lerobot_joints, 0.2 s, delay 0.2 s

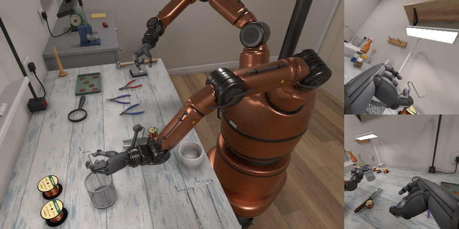R joints 49 41 41 99 27 28 -32, 544 -175 198, -10 80 -59, 99 7 -8, 21, tips 12 16 105, 13 63 106, 5 37 62, -8 34 55. L joints 5 80 -17 58 6 -61 71, 781 252 143, 92 -38 2, -36 -89 -28, 17, tips 14 -19 91, 14 -60 92, 6 -37 60, -8 -34 54. Torso joints 54. Camera 648 746 683, -19 -75 -64, -97 24 0
{"right_j1.pos": 48.9, "right_j2.pos": 41.0, "right_j3.pos": 41.4, "right_j4.pos": 98.7, "right_j5.pos": 27.0, "right_j6.pos": 28.2, "right_j7.pos": -31.6, "right_grip.pos": 27, "right_thumb_x.pos": 12.4, "right_thumb_y.pos": 15.8, "right_thumb_z.pos": 104.6, "right_index_x.pos": 12.9, "right_index_y.pos": 63.1, "right_index_z.pos": 105.7, "right_middle_x.pos": 5.4, "right_middle_y.pos": 36.5, "right_middle_z.pos": 62.3, "right_ring_x.pos": -8.3, "right_ring_y.pos": 33.8, "right_ring_z.pos": 55.0, "left_j1.pos": 4.5, "left_j2.pos": 79.8, "left_j3.pos": -17.2, "left_j4.pos": 57.6, "left_j5.pos": 6.2, "left_j6.pos": -60.7, "left_j7.pos": 70.6, "left_grip.pos": 21, "left_thumb_x.pos": 13.7, "left_thumb_y.pos": -19.1, "left_thumb_z.pos": 90.6, "left_index_x.pos": 13.7, "left_index_y.pos": -60.4, "left_index_z.pos": 92.0, "left_middle_x.pos": 5.5, "left_middle_y.pos": -36.9, "left_middle_z.pos": 60.2, "left_ring_x.pos": -8.4, "left_ring_y.pos": -34.1, "left_ring_z.pos": 54.0, "t1.pos": 54.0}

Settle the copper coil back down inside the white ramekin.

{"right_j1.pos": 49.0, "right_j2.pos": 41.0, "right_j3.pos": 41.5, "right_j4.pos": 98.7, "right_j5.pos": 27.1, "right_j6.pos": 28.1, "right_j7.pos": -31.6, "right_grip.pos": 27, "right_thumb_x.pos": 12.7, "right_thumb_y.pos": 16.1, "right_thumb_z.pos": 104.6, "right_index_x.pos": 12.1, "right_index_y.pos": 63.4, "right_index_z.pos": 105.7, "right_middle_x.pos": 5.4, "right_middle_y.pos": 36.5, "right_middle_z.pos": 61.8, "right_ring_x.pos": -8.3, "right_ring_y.pos": 33.8, "right_ring_z.pos": 55.1, "left_j1.pos": 4.5, "left_j2.pos": 78.9, "left_j3.pos": -17.2, "left_j4.pos": 59.6, "left_j5.pos": 5.8, "left_j6.pos": -61.7, "left_j7.pos": 71.0, "left_grip.pos": 21, "left_thumb_x.pos": 13.7, "left_thumb_y.pos": -18.8, "left_thumb_z.pos": 90.6, "left_index_x.pos": 13.5, "left_index_y.pos": -60.5, "left_index_z.pos": 91.9, "left_middle_x.pos": 5.5, "left_middle_y.pos": -36.3, "left_middle_z.pos": 61.9, "left_ring_x.pos": -8.4, "left_ring_y.pos": -33.9, "left_ring_z.pos": 54.8, "t1.pos": 54.0}
